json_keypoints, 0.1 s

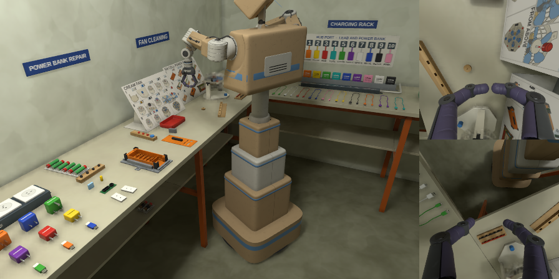R 309 -277 1048, 0 -1 -100, 1 100 -1, 52, tips 0 -35 146, 0 34 147. L 510 179 1004, 0 -1 -100, 82 57 -1, 3, tips 0 12 129, 0 -8 130. Base. Camera -1180 1125 1587, 75 -48 -46, -56 -83 -4
{"right": {"points": [309.2, -275.8, 1168.4, 308.7, -312.7, 1048.6, 309.5, -240.5, 1048.2], "thumb": [0.0, -34.7, 146.3], "index": [0.0, 34.1, 146.8]}, "left": {"points": [510.6, 180.1, 1124.3, 519.7, 185.7, 1004.2, 500.6, 172.5, 1004.4], "thumb": [0.0, 11.9, 128.9], "index": [0.0, -7.9, 129.6]}, "base": [0.0, 0.0, 0.000]}

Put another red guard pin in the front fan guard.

{"right": {"points": [311.7, -281.1, 1166.3, 311.1, -317.5, 1046.4, 311.8, -245.3, 1046.2], "thumb": [0.0, -34.5, 146.3], "index": [0.0, 34.3, 147.0]}, "left": {"points": [513.5, 175.0, 1123.9, 521.9, 180.9, 1003.8, 503.8, 168.4, 1004.0], "thumb": [0.0, 9.9, 129.9], "index": [0.0, -8.2, 131.3]}}
